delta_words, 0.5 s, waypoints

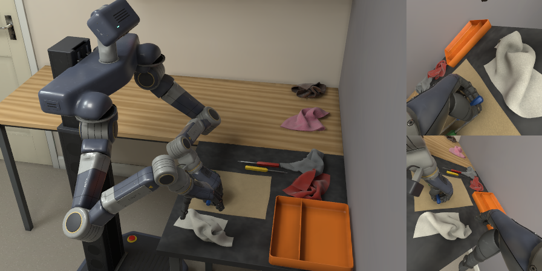R -25 977 1099, 0 100 0, 88 0 48, 96, tips 15 -12 123, 21 106 124, 4 106 125, -13 107 122, -28 104 102. L 7 1110 1301, 1 100 6, -94 -1 33, 12, tips 15 -32 124, 21 -59 125, 4 -58 125, -12 -56 122, -28 -56 110. Base. Camera 1129, -1 54 84, 100 1 0

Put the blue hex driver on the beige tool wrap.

R right 0 tipaway 0t500500500 L right 0 open 7t500504500i500496500m500496500r500496500l500496500 B500500500
